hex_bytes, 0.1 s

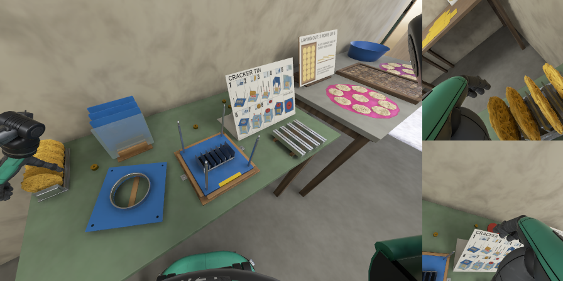R 73 -7 398, 0 100 0, -12 0 99, 96, tips 15 -12 123, 21 106 124, 4 106 125, -13 107 122, -28 104 102. L -569 458 237, 0 100 0, 82 0 58, 96, tips 15 18 120, 21 -112 121, 4 -112 122, -13 -113 118, -28 -110 98. Base. Head -7 42. Camera 545, 1 74 67, 100 -1 0

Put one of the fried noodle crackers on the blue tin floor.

8008008008008008000008008008008008008008008008008008008008008008007FF80086E800800800000800800800800800800800800800800800800800800800800800800800800
